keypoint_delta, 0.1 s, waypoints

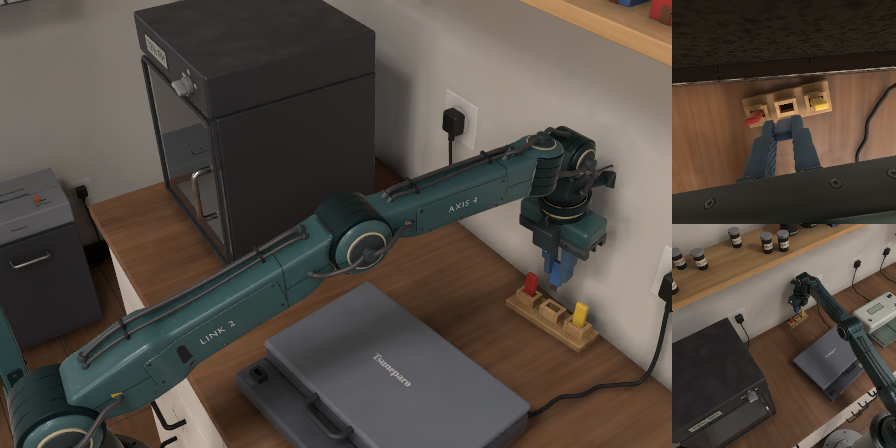R 311 715 823, 13 98 11, 64 0 -76, 17. Camera 825, -1 61 80, 100 2 0

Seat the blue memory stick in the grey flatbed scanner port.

R450465486507500485486500511
